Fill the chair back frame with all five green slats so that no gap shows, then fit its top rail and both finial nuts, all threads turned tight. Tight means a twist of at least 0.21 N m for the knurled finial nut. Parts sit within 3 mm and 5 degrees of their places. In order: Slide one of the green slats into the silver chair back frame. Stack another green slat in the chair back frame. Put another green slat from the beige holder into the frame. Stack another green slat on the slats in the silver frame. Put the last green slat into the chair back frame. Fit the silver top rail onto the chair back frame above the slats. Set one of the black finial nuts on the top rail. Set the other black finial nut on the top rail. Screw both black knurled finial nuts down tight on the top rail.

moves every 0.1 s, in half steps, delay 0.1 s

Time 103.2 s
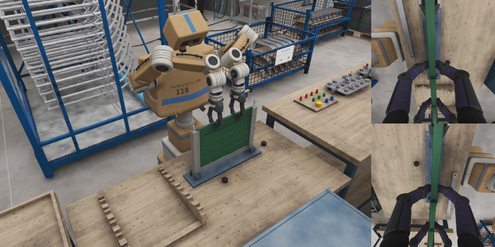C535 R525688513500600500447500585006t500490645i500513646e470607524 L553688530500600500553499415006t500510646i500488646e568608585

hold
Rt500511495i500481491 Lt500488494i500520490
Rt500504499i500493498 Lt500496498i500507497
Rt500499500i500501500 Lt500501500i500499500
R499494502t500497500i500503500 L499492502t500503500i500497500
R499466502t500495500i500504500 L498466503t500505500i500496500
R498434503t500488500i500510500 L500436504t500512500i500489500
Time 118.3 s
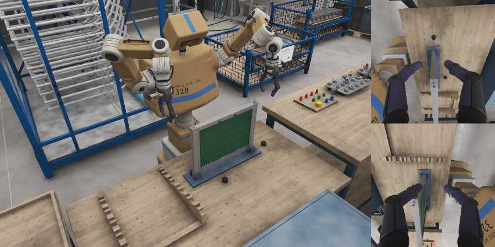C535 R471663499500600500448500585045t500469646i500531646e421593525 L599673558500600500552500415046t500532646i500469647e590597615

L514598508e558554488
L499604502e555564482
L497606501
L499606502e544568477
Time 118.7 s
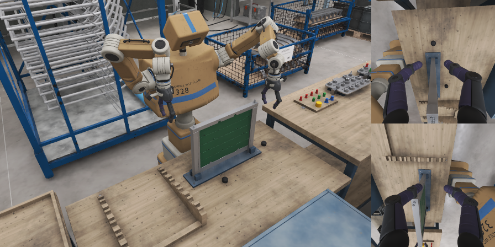C535 R471663499500600500448500585045t500469646i500531646e421593525 L601695559500600500552500415046t500532646i500469647e602610612

L498604503e538570476
L498606503e535578477
L497604501e529582475
L499604502
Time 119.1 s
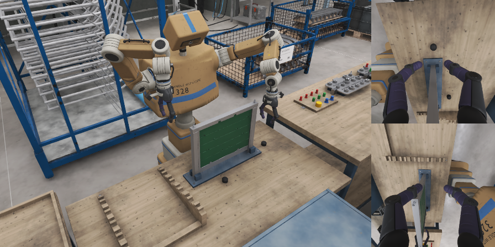C535 R471662499500600500448500585045t500469646i500531646e421593525 L601718559500600500553500415046t500532646i500469647e610626607

L498606503e516582477
L498604503
L499596502
L499558502
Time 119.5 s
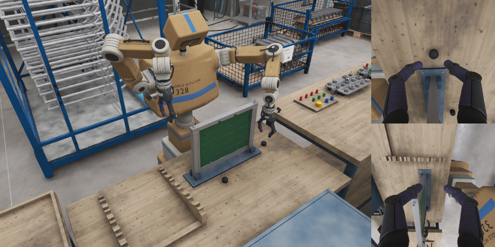C535 R471662499500600500448500585045t500469646i500531646e421593525 L601742559500600501553501415046t500532646i500469647e612642603

hold
L499498502
hold
hold
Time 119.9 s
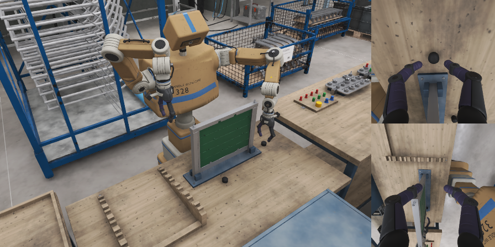C535 R471662499500600500448500585045t500469646i500531646e421593525 L601744559500600500553500415046t500532646i500469647e612644603

hold
L498496499
L497496498
hold
hold
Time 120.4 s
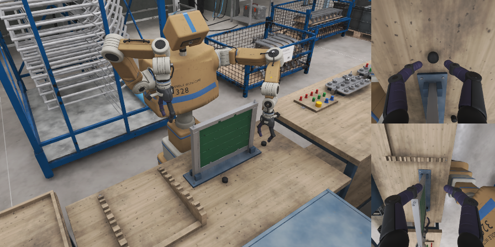C535 R471663499500600500448500585045t500469646i500531646e421593525 L601744558500600500553500415046t500532646i500469647e612644602

hold
L499518502t500495500i500505500
L499538502
L499544502t500495500i500505500
L499542502500500500500t500495500i500505500
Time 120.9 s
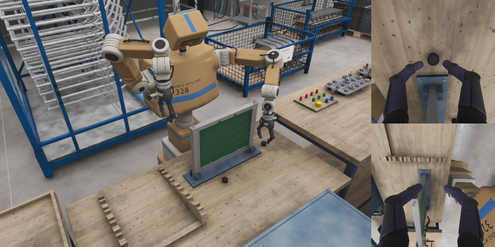C535 R471663499500600500448500585045t500469646i500531646e421593525 L601750558500600500553500415038t500527646i500473647e612648601

L499526502t500495500i500505500
Lt500495500i500505500
Lt500495500i500505500
Lt500499500i500501500
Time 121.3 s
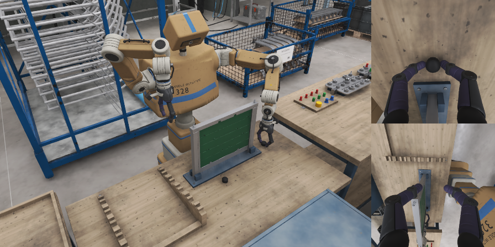C535 R471663499500600500448500585045t500469646i500531646e421593525 L601755558500600500553500415028t500522646i500478647e611651600

Lt500494498i500510497
Lt500488495i500519492
Lt500484494i500525490
L499492502i500523491
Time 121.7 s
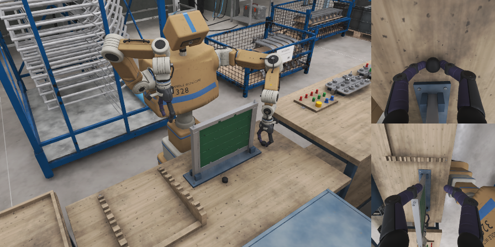C535 R471663499500600500448500585045t500469646i500531646e421593525 L601755558500600500553500415024t500520646i500480646e611651600

L499470502t500484494i500523491
L499442502
L497414501
L499398502
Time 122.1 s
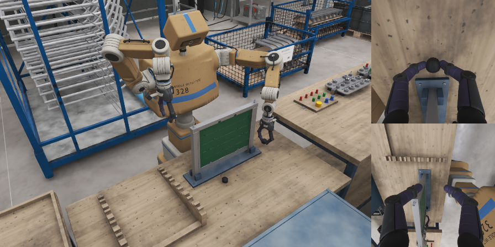C535 R471663499500600500448500585045t500469646i500531646e421593525 L601746558500600500553500415024t500520646i500480646e612644603

L499390502e494430515
L497386501
L499384502
L499386502
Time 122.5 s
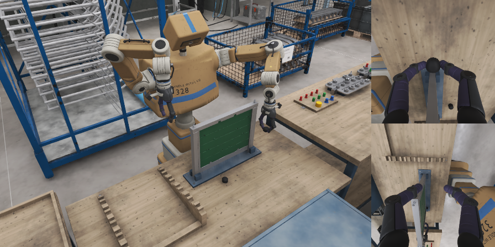C535 R471663499500600500448500585045t500469646i500531646e421593525 L601723558501600499553499415024t500520646i500480646e611629608

L496388502e475432511
L497386501e466424510
L499386502e457424509
L497386501502498501500e450426510
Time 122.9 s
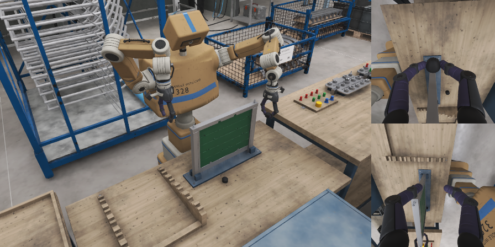C535 R471662499500600500448500585045t500469646i500531646e421593525 L601699558500600499553499415024t500520646i500480646e605614612

L488388497502488501500e440428504
L472396493502480501500e433434495
L451414485500474500500e434448486
L433434479500470500500e440464476
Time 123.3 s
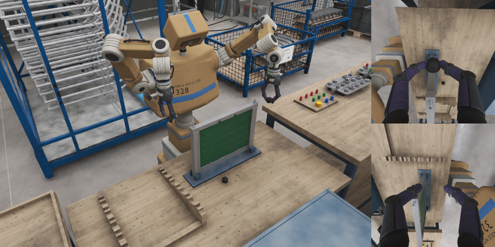C535 R471662499500600500448500585045t500469646i500531646e421593525 L597676557500600500561500421024t500520646i500480646e592599613

L426448479502466501500e441472474
L431460480502464501500e445478474
L431462480500462500500e443480478
L437466481500464500500e448484478
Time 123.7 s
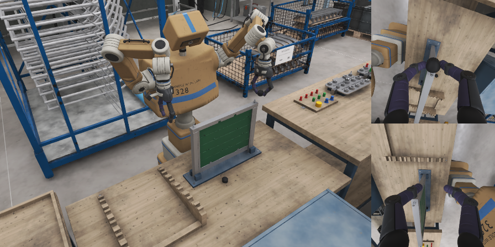C535 R471663499500600500448500585045t500469646i500531646e421593525 L582666552500600500580500440024t500520646i500480646e580594608

L461478491500478500500e470494484
L487492499e491500492
hold
hold
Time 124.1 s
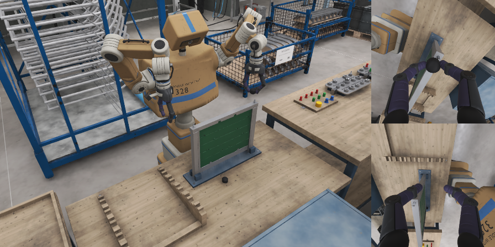C535 R471663499500600500448500585045t500469646i500531646e421593525 L575663549501600500587500451024t500520646i500480646e576592607

hold
hold
L500498504
hold
hold
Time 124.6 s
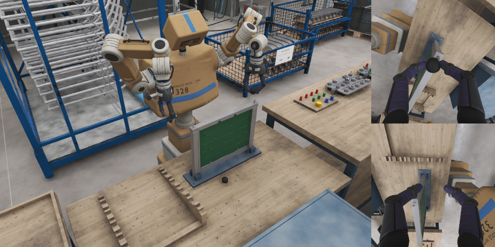C535 R471663499500600500448500585045t500469646i500531646e421593525 L575663549500600500587500451024t500520646i500480646e576592607

B500500501
B500500508
B500500520
B500500534
B500500547
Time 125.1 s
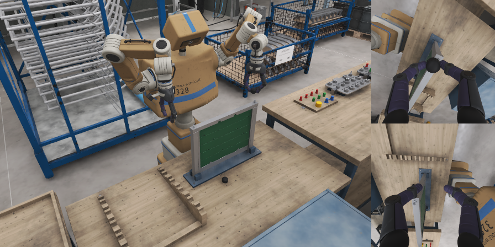C535 R475663498500600500444500583045t500469646i500531646e426593521 L578663553500600500589500454024t500520646i500480646e576592612

B499500558
B499500568
B500500571
B500499575
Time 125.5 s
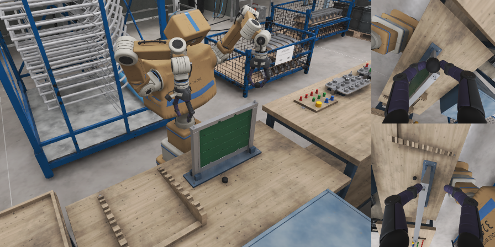C535 R495663498500600500430500571045t500469646i500531646e444593511 L586663570500600500596500471024t500520646i500480646e574592629

B499499572
B499500567
B499500560
B500500550
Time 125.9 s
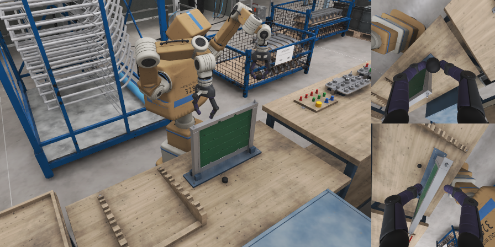C535 R518663502500600500417500555045t500469646i500531646e464592505 L591663592500600500600500491024t500520646i500480646e568592646

B500500537
B500500522
L497498502
hold
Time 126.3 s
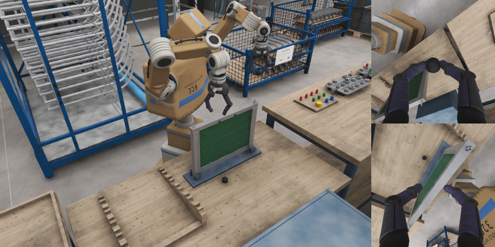C535 R528663506500600500412500547045t500469646i500531646e472592503 L593663602500600500600500501024t500520646i500480646e565592653

hold
hold
hold
R507510487498514497500
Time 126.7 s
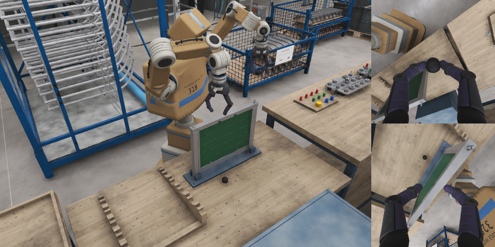C535 R528663506500600500412500547045t500469646i500531646e472593503 L592663602500600500600500501024t500520646i500480646e565592652

R514524472495530496500
R517532465495536496500
R519532464494536494500
R522542461494534494500
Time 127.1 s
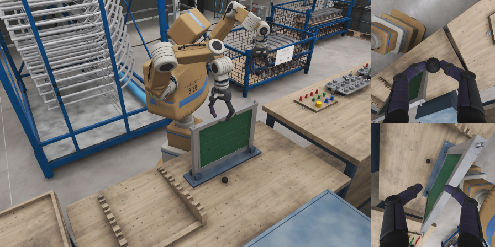C535 R532669499503600497426504567045t500469646i500531646e474597499 L593663602500600500600500501024t500520646i500480646e565592652

R523556455495534496500
R519574464495534496500
R512590477495532496500
R504598491498520497500e521546468
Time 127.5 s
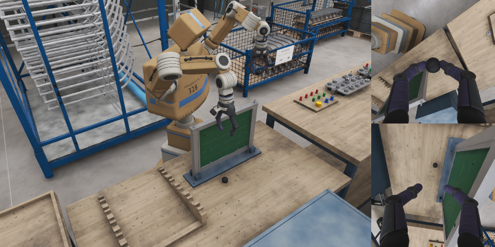C535 R536685491504600493445508583045t500469646i500531646e480605492 L593663602500600500600500501024t500520646i500480646e565592652

R499600498502508499500e522548469
R497602502503502501500e527566462
R499604503503500501500e527574462
R499602503504498500500e526576469
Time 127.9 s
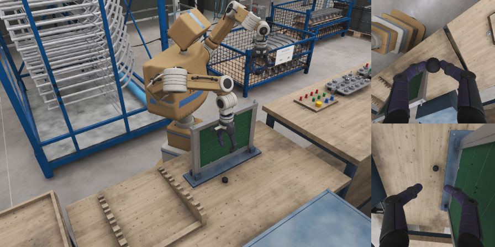C535 R536708490502600495448506585045t500469646i500531646e485618484 L592663602500600500600500501024t500520646i500480646e565592653

R499602503505498502500e526582472
R499602503e524582477
R498602501503500501500
R497602504503500501500
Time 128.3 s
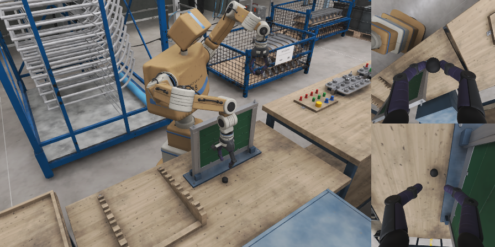C535 R536731490501600498447502585045t500469646i500531646e490634480 L592663602500600500600500501024t500520646i500480646e564593653

R499596503503500501500e522574495
R499558503e512552498
R497518502e501520497
hold
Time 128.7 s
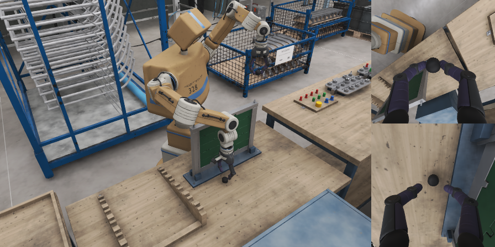C535 R536745490500600500447500585045t500469646i500531646e492645479 L592663602500600500600500501024t500520646i500480646e565593653

hold
R501496502500500500500
hold
R499508503t500504500i500495500
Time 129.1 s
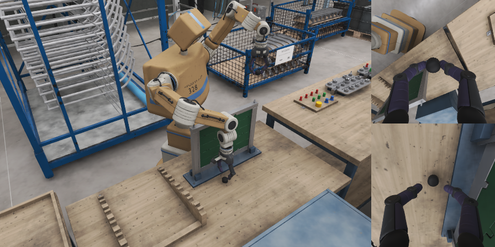C535 R536744490500600500447500585045t500469646i500531646e492645479 L592663602500600500600500501024t500520646i500480646e564592652

R497526504
R499540503t500505500i500495500
R501546502t500504500i500495500
R499534503t500504500i500495500
